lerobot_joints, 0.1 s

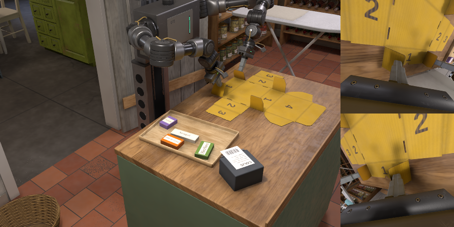R joints 98 34 -101 122 -51 3 0, 444 -74 66, 0 50 -87, 0 -87 -50, 0. L joints 100 42 -104 124 -50 6 -7, 445 131 67, 0 -49 -87, 0 -87 49, 0. Torso joints 684. Base. Camera 1315 -1429 920, -56 63 -54, 76 65 -4
{"right_j1.pos": 98.3, "right_j2.pos": 33.6, "right_j3.pos": -101.4, "right_j4.pos": 122.4, "right_j5.pos": -50.7, "right_j6.pos": 2.7, "right_j7.pos": -0.4, "right_grip.pos": 0, "left_j1.pos": 100.3, "left_j2.pos": 42.1, "left_j3.pos": -104.1, "left_j4.pos": 123.8, "left_j5.pos": -50.4, "left_j6.pos": 6.3, "left_j7.pos": -6.7, "left_grip.pos": 0, "t1.pos": 684.0, "forward.pos": 0.0, "left.pos": 0.0, "turn_left.pos": 0.0}

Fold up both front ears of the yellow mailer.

{"right_j1.pos": 105.1, "right_j2.pos": 35.7, "right_j3.pos": -102.4, "right_j4.pos": 119.8, "right_j5.pos": -55.1, "right_j6.pos": 11.1, "right_j7.pos": -1.8, "right_grip.pos": 0, "left_j1.pos": 106.5, "left_j2.pos": 44.0, "left_j3.pos": -104.4, "left_j4.pos": 120.5, "left_j5.pos": -56.0, "left_j6.pos": 14.1, "left_j7.pos": -9.1, "left_grip.pos": 0, "t1.pos": 683.5, "forward.pos": 0.0, "left.pos": 0.0, "turn_left.pos": 0.0}
